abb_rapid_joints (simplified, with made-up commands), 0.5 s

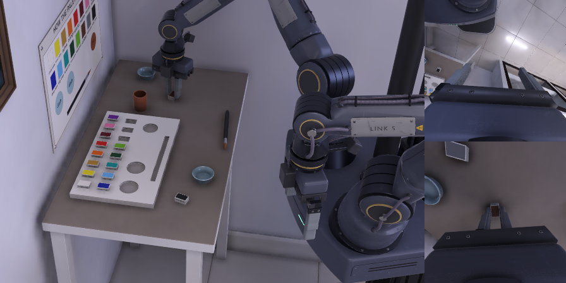R joints 61 38 24 87 -39 50 -72, 385 -545 19, 0 1 -100, -79 61 1, 19. L joints -28 -17 -12 123 -23 80 22, 261 240 270, 0 0 -100, 0 100 0, 110. Torso joints 529. Base. Camera 643 1154 1209, -17 -76 -62, -98 20 3
T_ROB_R: MoveAbsJ [61.3,38.5,23.8,86.5,-38.9,49.7,-72.3], v10, fine, tool0;
T_ROB_R: g_MoveTo 18.9;
T_ROB_L: MoveAbsJ [-28.1,-16.6,-12.4,123.3,-23.2,79.8,21.9], v10, fine, tool0;
T_ROB_L: g_MoveTo 110.0;
Set_torso [529.2];
Set_base [0.0,0.0,0.0];

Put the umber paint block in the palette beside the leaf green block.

T_ROB_R: MoveAbsJ [61.1,36.9,24.2,87.0,-38.1,50.4,-72.0], v20, fine, tool0;
T_ROB_R: g_MoveTo 0.0;
